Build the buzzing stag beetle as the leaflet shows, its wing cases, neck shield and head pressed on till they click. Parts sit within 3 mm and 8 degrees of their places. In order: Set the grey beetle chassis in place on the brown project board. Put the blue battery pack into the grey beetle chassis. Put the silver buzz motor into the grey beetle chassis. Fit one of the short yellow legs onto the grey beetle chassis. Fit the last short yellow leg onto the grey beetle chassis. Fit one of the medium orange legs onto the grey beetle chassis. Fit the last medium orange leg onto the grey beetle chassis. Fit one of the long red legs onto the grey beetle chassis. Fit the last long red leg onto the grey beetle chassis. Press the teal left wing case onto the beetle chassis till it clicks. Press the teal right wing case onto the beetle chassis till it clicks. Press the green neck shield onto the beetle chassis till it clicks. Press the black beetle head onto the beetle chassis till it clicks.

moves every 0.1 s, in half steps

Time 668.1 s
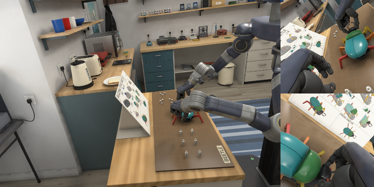C525 R554649517497600497400497507018t515524624i515569625m506545563r490542556l478542551e617631581 L539636455492597525530526408016t515469624i523438625m506438625r490460566l479461560e616617391

hold
R503506502
R503510502
R503516500
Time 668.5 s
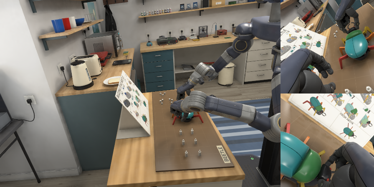C525 R554650517497600497400497506018t515524624i515569625m506545563r490542556l478542551e618631581 L539636455492597525530526408016t515469624i523438625m506438625r490460566l479461560e616617391

R503522500
R503528502
R503530502
R502526501
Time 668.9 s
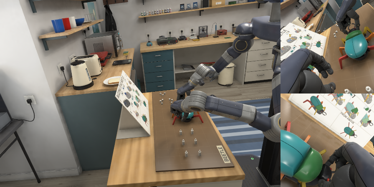C525 R554651517496600497400496507018t515524624i515569625m506545563r490542556l478542551e619632581 L539636455492597525530526408016t515469624i523438625m506438625r490460566l479461560e616617391

hold
hold
R502512501t502518496i503481495 Lt500508500i500491500m500491500
R504502501t500501500i500500501e486490502 Lt500517500i500483500m500483500
